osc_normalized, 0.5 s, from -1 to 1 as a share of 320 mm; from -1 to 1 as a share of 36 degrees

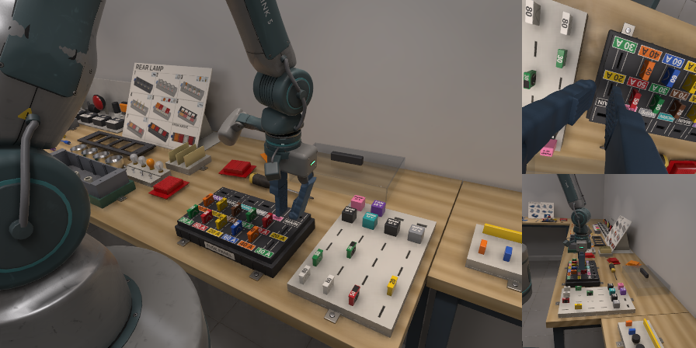R 395 -191 90, 2 6 -100, 37 93 6, 18. Base. Camera -175 -318 504, 84 24 -49, 23 -97 -9

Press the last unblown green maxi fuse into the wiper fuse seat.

[-0.118, -0.172, -0.155, 0.009, -0.006, 0.001, 0.59, 0.000, 0.000, 0.000]
